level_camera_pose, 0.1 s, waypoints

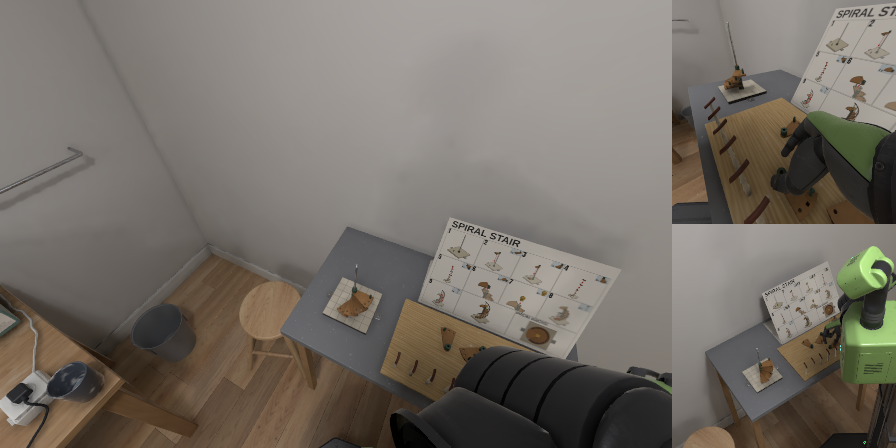R 363 776 203, -49 86 -13, -18 4 98, 18, tips 15 24 124, 15 70 126, 6 43 74, -10 40 66. Base. Head -29 46. Camera 831, 0 72 70, 100 0 0
R591694301451586487482504598018t500500500i500500500m500500500r500500500 B500500500 E500500

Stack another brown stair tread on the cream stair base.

R591699301454588493487501599017t500499500r500500499 E502500
